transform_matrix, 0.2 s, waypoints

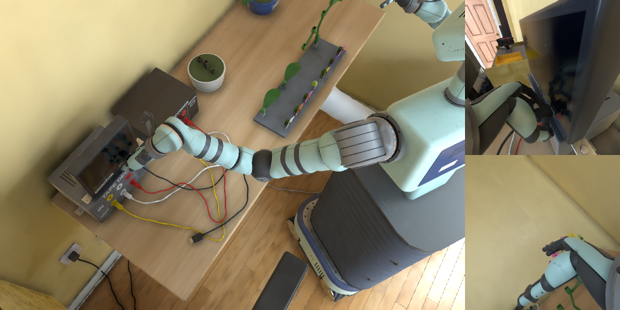R 490 -127 325, 7 99 12, 98 -9 19, 81, tips 13 -10 103, 18 89 104, 3 90 105. L 379 746 143, 55 23 -80, 48 -87 8, 11, tips 11 -22 91, 15 -53 94, 6 -37 53. Base. Camera -211 700 1182, 41 -20 -89, -44 -90 0
right matrix: -0.194 0.979 0.067 0.490 -0.104 -0.088 0.991 -0.127 0.975 0.186 0.118 0.325; gripper: 0.081; thumb: 0.013 -0.010 0.103; index: 0.018 0.089 0.104; middle: 0.003 0.090 0.105
left matrix: 0.683 0.482 0.549 0.379 0.432 -0.872 0.229 0.746 0.589 0.081 -0.804 0.143; gripper: 0.011; thumb: 0.011 -0.022 0.091; index: 0.015 -0.053 0.094; middle: 0.006 -0.037 0.053
base: 0.000 0.000 0.000

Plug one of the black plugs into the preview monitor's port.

right matrix: -0.196 0.978 0.067 0.489 -0.104 -0.088 0.991 -0.127 0.975 0.187 0.119 0.325
left matrix: 0.677 0.483 0.555 0.379 0.429 -0.872 0.235 0.747 0.598 0.078 -0.798 0.143; gripper: 0.014; thumb: 0.011 -0.020 0.091; index: 0.014 -0.055 0.093
base: 0.000 0.000 0.001
